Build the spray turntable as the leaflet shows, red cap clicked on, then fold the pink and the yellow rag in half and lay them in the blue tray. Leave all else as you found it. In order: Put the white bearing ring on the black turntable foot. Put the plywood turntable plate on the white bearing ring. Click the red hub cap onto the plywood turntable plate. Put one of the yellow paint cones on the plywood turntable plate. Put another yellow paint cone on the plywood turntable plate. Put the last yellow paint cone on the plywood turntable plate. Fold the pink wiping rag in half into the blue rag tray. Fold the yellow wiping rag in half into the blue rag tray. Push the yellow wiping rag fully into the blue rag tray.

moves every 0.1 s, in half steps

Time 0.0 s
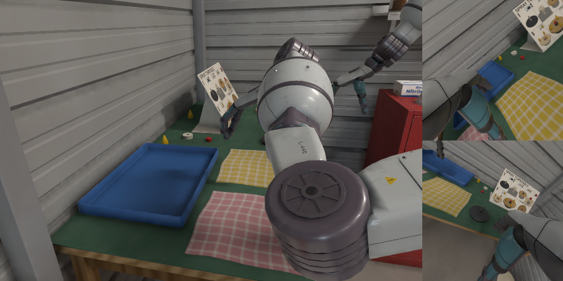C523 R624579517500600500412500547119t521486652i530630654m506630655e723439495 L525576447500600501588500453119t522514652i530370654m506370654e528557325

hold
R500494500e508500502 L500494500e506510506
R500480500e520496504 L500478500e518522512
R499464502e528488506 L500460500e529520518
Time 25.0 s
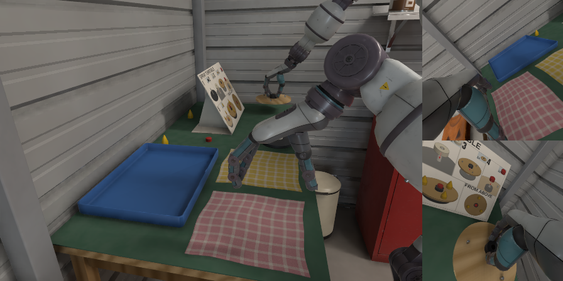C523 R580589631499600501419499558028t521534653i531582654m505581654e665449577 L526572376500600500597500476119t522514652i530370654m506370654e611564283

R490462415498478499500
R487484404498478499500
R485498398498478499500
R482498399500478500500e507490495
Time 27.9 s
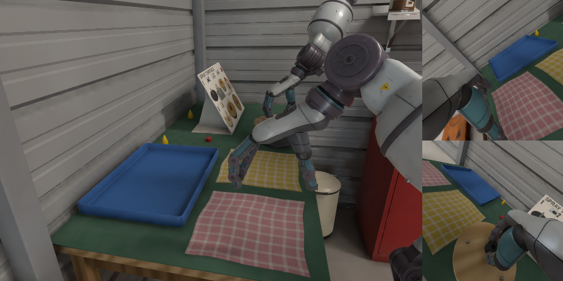C523 R563588524500600500400500496028t521534653i531582654m505581654e655455578 L526572376500600500597500476119t522514652i530370654m506370654e611564283

R501510498
R500510500
R500508500
R500510500
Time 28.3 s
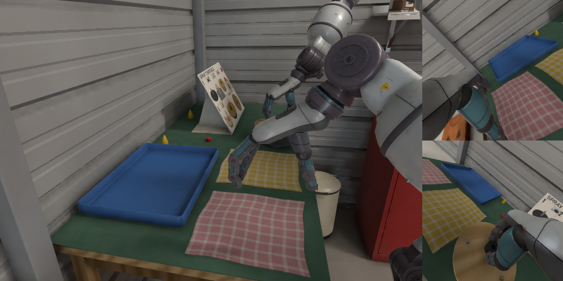C523 R563590524500600500400500496028t521534653i531582654m505581654e655458579 L526572376500600500597500476119t522514652i530370654m506370654e611564283

R500510500
R500510500
R501510498
R501512498t502525493
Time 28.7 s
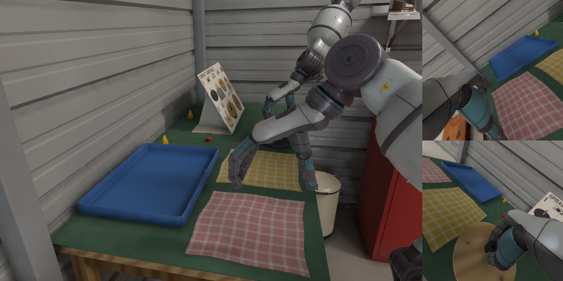C523 R563593524500600500400500496028t521534653i531582654m505581654e655461580 L526572376500600500597500476119t522514652i530370654m506370654e611564283

R500510500
R500510500
R500510500
R500510500
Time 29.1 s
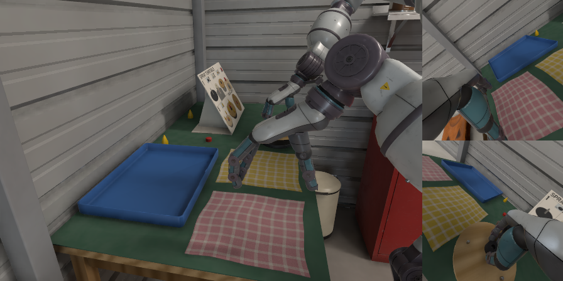C523 R563595524500600500400500496028t521534653i531582654m505581654e655465581 L526572376500600500597500476119t522514652i530370654m506370654e611564283

R500510500t502523493
R500510500
R500510500e497512501
R500510500e497510501
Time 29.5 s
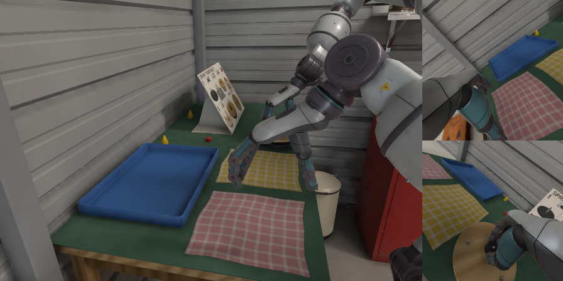C523 R563598524500600500400500496028t521534653i531582654m505581654e656468581 L526572376500600500597500476119t522514652i530370654m506370654e611564283

R498508499
hold
R500498500 L500500500
hold
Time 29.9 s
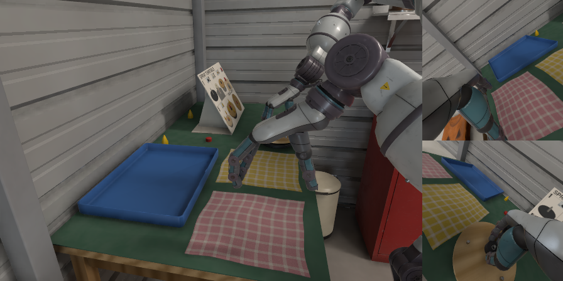C523 R563599524500600500400500496028t521534653i531582654m505581654e656469581 L526572376500600500597500476119t522514652i530370654m506370654e611564283

hold
hold
hold
Ri498484495m501493498
Rt502522494i498485496
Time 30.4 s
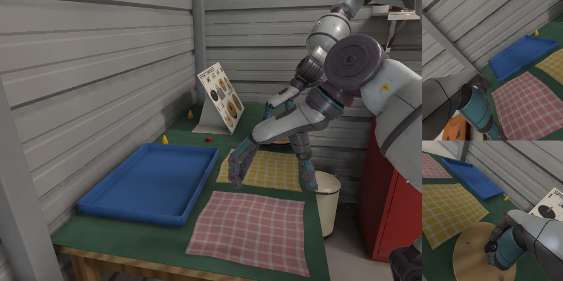C523 R563599524500600500400500496028t521534653i530582654m505581654e656469581 L526572376500600500597500476119t522514652i530370654m506370654e611564283

R501500498t501511497i499493498m501497499
Rt500499500i501500500m500500499
Ri501500500
Ri501500500m500501500
Rt500500499i500501500m500501500
Rt500499500i500502500m500502500
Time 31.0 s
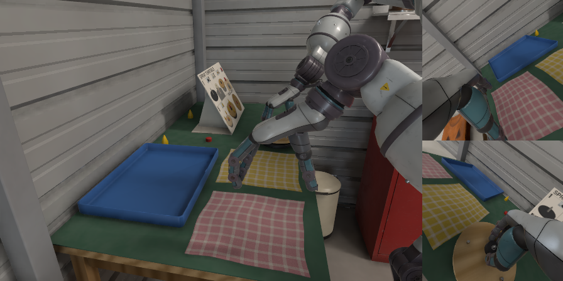C523 R563599524500600500400500496032t521531653i531584655m505583654e656469581 L526572376500600500597500476119t522514652i530370654m506370654e611564283

Rt500495500i500505500m500506500
Rt500492500i500508500m500509500
Rt500494500i499506500m500507500
hold
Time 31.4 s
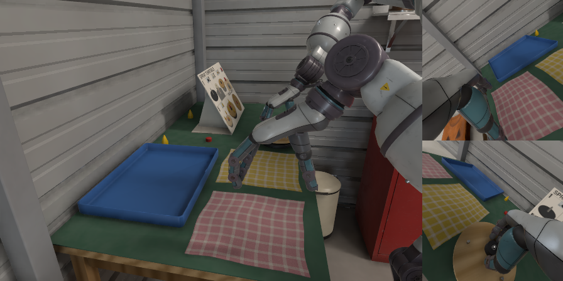C523 R563599524500600500400500496047t521524653i531591655m505591654e656469581 L526572376500600500597500476119t522514652i530370654m506370654e611564283

hold
hold
Rm501500500
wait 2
R497480501t501502500i500498500m500499500
R492460502t501503500m499500500
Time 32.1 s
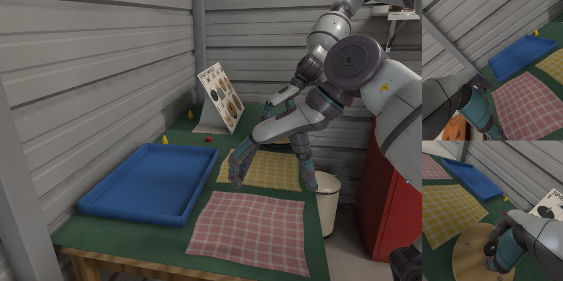C523 R563596524500600500400500496047t521524653i530591655m506592654e655467581 L526572377500600500597500476119t522514652i530370654m506370654e611564283

R467446502500506500500t501507500i500496500m500498500
R443450505500512500500t500500501i500499500m500501500e459456482
R422468510500514500500t500503500i500497500m500498500e452486488
R412486511500514500500t500498500i500502500m500499500e446508491
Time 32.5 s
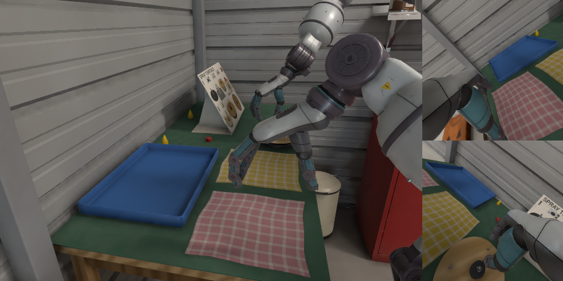C523 R550588525500600500400500504041t522528653i530588655m506591654e648459578 L526572376500600500597500476119t522514652i530370654m506370654e611563283

R409500512500516500500i500502500e432514486
R402494513502518501500e428506481
R406500510500518500500t500499500
R403494511501518503500
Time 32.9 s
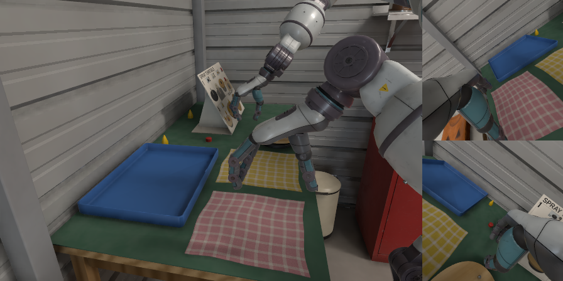C523 R529587528501600500401501517044t522526653i530590655m506590654e632460574 L526572377500600500597500476119t522514652i530370654m506370654e611565283

R403494511501518503500
R405500512499518502500
R403504511501518503500e414494453
R405510512501516503500e414496449
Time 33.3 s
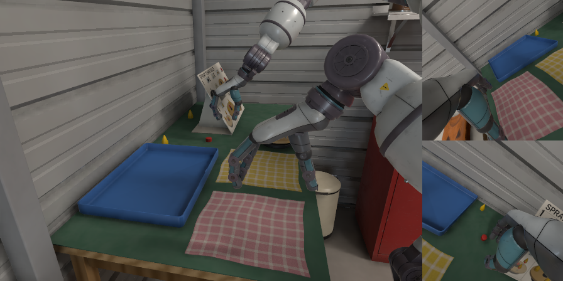C523 R508587531500600500405501530044t522526653i530590655m506590654e613457564 L526571377499600500597500476119t522514652i530370654m506370654e611564283

R412520511501512503500e421510452 Le503500499
R425536512
R440530510
R459524507
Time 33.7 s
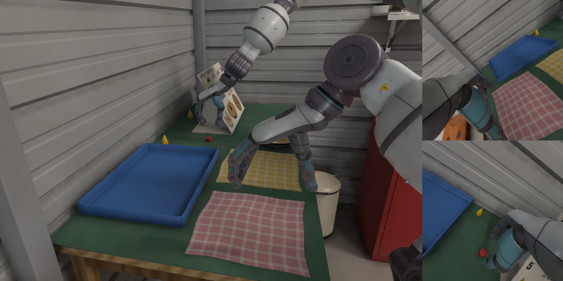C523 R493594533500600500406501534044t522526653i530590655m506590654e598460555 L526572376500600500597500476119t522514652i530370654m506370654e611564283

R481516506
hold
R500500500
hold
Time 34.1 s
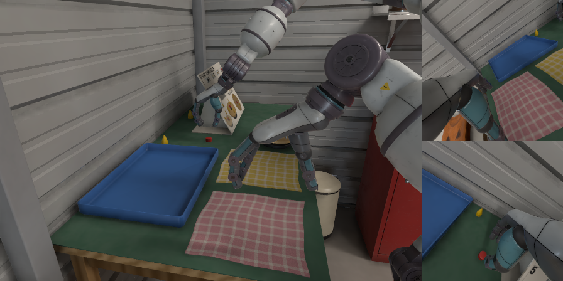C523 R492595533500600500406500534044t522526653i530590655m506590654e595462553 L526572376500600500597500476119t522514652i530370654m506370654e611564283

hold
hold
R502524501
R503548504
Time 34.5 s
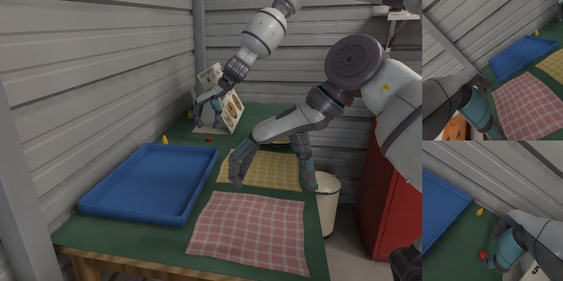C523 R492598533500600500406500533044t522526653i530590655m506590654e595463553 L526572376500600500597500476119t522514652i530370654m506370654e611564283

R503568504
R499568502
R500554500
R500530500
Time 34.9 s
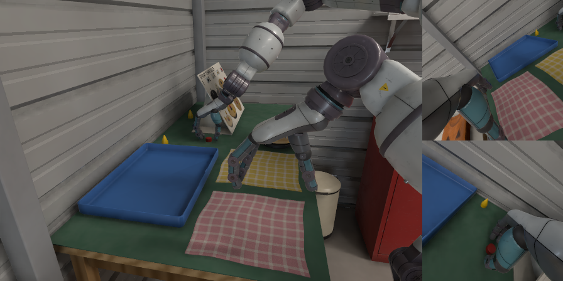C523 R492611533500600500406500534044t522526653i530590655m506590654e592473553 L526572377500600500597500476119t522514652i530370654m506370654e611564283

R500510500
hold
hold
R500502500
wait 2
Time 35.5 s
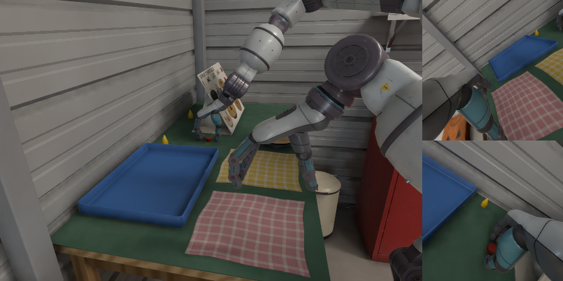C523 R492611533500600500406500534044t522526653i530590655m506590654e592474553 L526572376500600500597500476119t522514652i530370654m506370654e611564283

Rt500503500i500497500m500497500
Rt500507500i500493500m500494500
Rt500510500i500490500m500491500
Rt500512500i500489500m500490500
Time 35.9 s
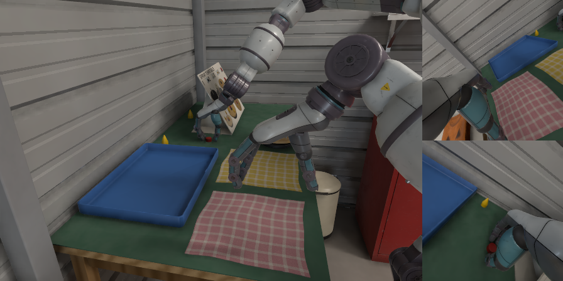C523 R492611533500600500406500534031t521531654i530582655m506582654e592474553 L526572376500600500597500476119t522514652i530370654m506370654e611564283

Rt500512500i500490500m500489500
Rt500510500i500495500m500496501
Rt500503499i500499500m500496500
Rt501507497i500496498m500500499
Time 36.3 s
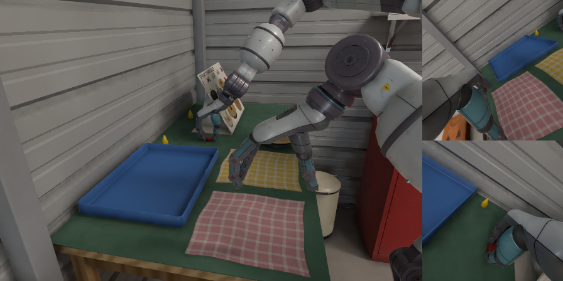C523 R492611533500600500406500534020t521536654i530577655m506575655e592474553 L526572376500600500597500476119t522514652i530370654m506370654e611564283

Rt501512496i500492497m500498498
Rt502517495i500490497m500497498
hold
hold
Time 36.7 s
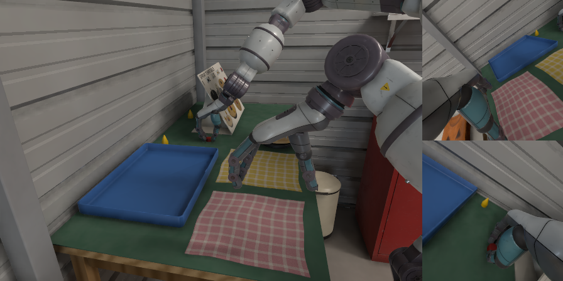C523 R492611533500600500406500534017t521538653i530575654m506575654e592474553 L526572376500600500597500476119t522514652i530370654m506370654e611564283

R499482502
R502458501
R517434498500494500500t501512497
R539426499501486498500t501509498i499493498m500498499e542434519
